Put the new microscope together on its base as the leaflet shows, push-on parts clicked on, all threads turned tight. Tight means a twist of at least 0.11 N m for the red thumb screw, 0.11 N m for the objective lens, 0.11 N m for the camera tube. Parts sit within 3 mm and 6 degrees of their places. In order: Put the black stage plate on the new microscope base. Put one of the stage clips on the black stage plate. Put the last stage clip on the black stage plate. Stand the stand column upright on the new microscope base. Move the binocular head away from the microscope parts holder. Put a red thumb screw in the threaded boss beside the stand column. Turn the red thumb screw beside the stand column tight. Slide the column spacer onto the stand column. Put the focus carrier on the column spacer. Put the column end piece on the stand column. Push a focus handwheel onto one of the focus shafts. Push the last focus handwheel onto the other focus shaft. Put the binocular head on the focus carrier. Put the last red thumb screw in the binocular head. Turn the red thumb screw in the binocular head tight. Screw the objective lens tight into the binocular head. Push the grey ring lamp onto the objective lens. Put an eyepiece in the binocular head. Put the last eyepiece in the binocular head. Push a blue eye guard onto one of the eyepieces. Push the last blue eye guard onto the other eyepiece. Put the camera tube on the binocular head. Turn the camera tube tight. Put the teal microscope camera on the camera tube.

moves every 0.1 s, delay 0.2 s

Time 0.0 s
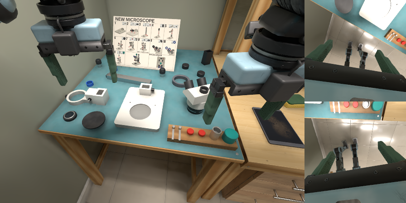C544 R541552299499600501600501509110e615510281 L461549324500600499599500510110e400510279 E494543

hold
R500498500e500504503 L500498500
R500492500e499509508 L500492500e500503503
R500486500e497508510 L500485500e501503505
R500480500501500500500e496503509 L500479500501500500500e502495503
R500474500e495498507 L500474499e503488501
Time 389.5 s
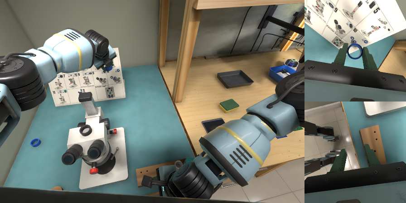C547 R500639281459591511486482597046e581550304 L440605414489585551575473561037e424547313 E503547

B464513543
B453517556
B449518561
B450517561
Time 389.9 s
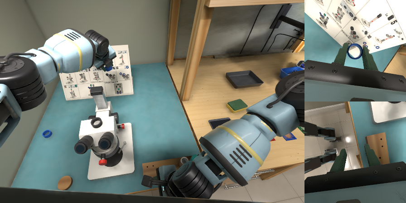C548 R500640280459591510486483598046e577550302 L439606414489585551575474561037e420547307 E503547

B456515553
B467512540
B481507523
hold
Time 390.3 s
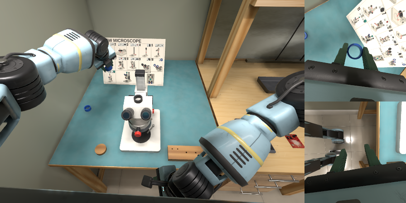C547 R500639281459591511486482597046e580550304 L440605414490585551575473560037e422547311 E503547

hold
hold
hold
hold
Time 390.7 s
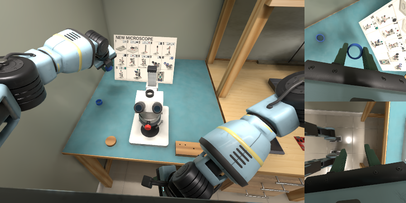C548 R500640280459591511486482597046e581550303 L440606414489585551575473561037e423547312 E503547

hold
hold
hold
hold
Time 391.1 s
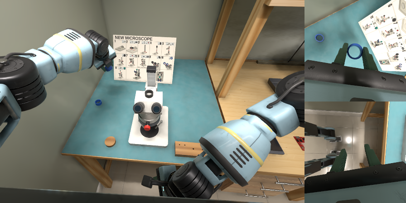C547 R500639281459591511486482597046e581550304 L440605414489585551575473561037e424547313 E503547

hold
L503490495498505503500
L508481490497511506500
L511476486496514507500
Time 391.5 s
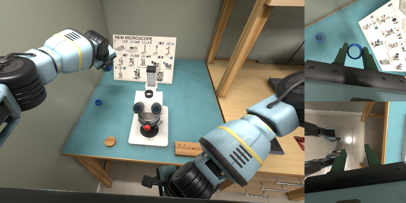C547 R500640281459591511486482597046e581550304 L440605414489585551575474560037e423546313 E503547

L512477484495514507500
L515477482495515507500
L519478480494515507500
L521479478493516506500
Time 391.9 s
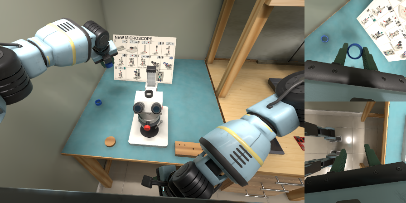C547 R500640281459591511486482597046e581550304 L445595408491587548589485544037e417538312 E503547

L524479476493517506500e498482498
L525481474493517506500e500482498
L527481474493516506500
L529482473493516505500
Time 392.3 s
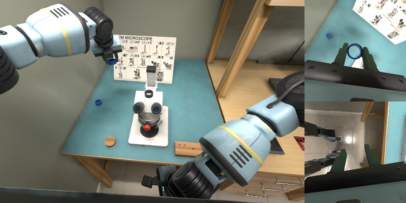C547 R500640281459591511486482597046e581550304 L456585396493591540598499518037e415531311 E503547

L530484472493517504500
L529485472493517504500
L528485473493517504500
L527486474493517504500
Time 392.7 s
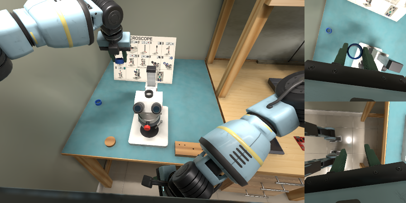C547 R500640281459591511486482597046e581550304 L467578386496594533600506496037e417526310 E503547

L525488475494517503500e508489499
L523489476495518503500
L521491477496518503500
L519492479496518503500
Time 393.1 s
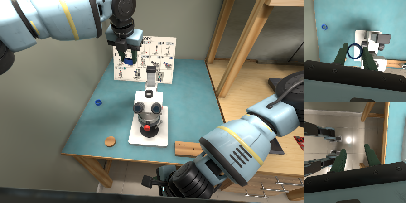C547 R500640281459591511486482597046e581550304 L478572374498597525595510469037e421522310 E503547

L515493481497517503500
L514494482498517503500
L513495483498517503500
L512495483498518503500
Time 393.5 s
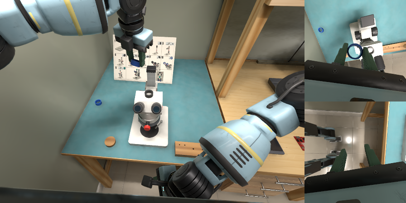C547 R500640281459591511486482597046e581550304 L486568365500598520582511445037e423520310 E503547

L511496484498518503500e503495499
L510497484498518503500e503495499
L508497485499518503500e501497499
L507498486499519503500e500498499
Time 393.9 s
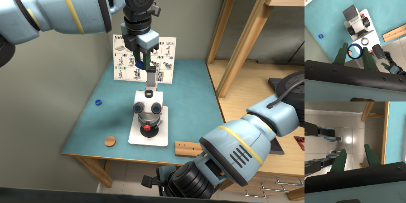C547 R500640281459591511486482597046e581550304 L491566358501599517564513424037e424518310 E503547

L506499487499519503500
L506500487500518503500
L505499488500518503500
L504499488500518503500
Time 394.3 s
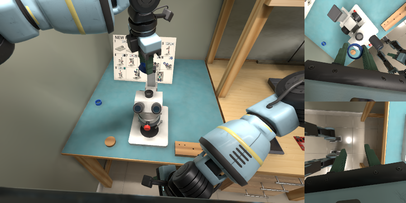C547 R500640281459591511486482597046e581550304 L494566352501599516539514409037e424518310 E503547

L503500488500519503500
L502501489501519503500
L502502490501518503500
L502502490500518503500e498498499
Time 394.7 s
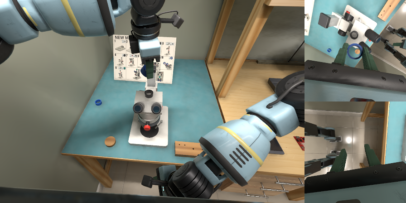C547 R500640281459591511486482597046e581550304 L496566347501599516511515402037e423518310 E503547

L501502490500518504500
L501502490501519504500
L501502490501518503500
L501503490501518503500
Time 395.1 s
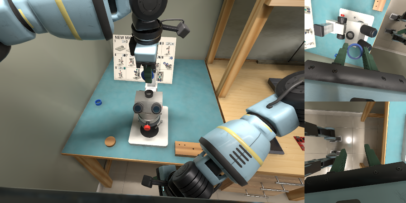C547 R500640281459591511486482597046e581550304 L496566342501599516483516403037e423518309 E503547

L501504491501518504500
L501504491500519504500
L501504490500519504500
L500505491500518503500e498500500
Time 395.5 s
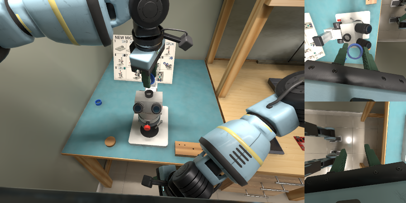C547 R500640281459591511486482597046e581550304 L497568338500598517455516412037e422519310 E503547

L500506491500518503500e498500500
L501506491500518504500e499501500
L502506490501519504500
L502507490500519503500
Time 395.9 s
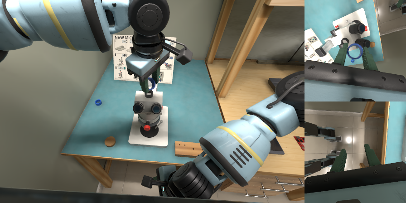C547 R500639281459591511486482597046e581550304 L497570334500599517432513428037e421519309 E503547

L501508491500518503500
L501508491500518503500
L502510491500518503500
L502511491499518503500
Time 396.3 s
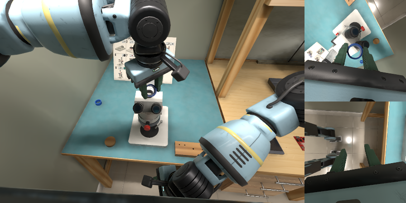C547 R500640281459591511486482597046e581550304 L498574329500598517412509453037e421521310 E503547

L502512491499518504500
L502512491499519503500e502503501
L502514491499519503500
L502515492499518503500
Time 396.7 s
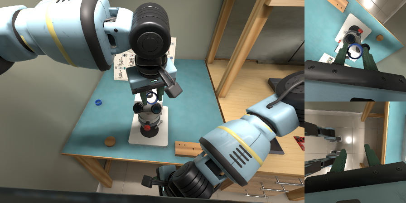C547 R500640281459591511486482597046e581550304 L498578326500599516403504476037e421524311 E503547

L503516493499517502500
L503516500500513501500
L501515507500507501500
L501509506
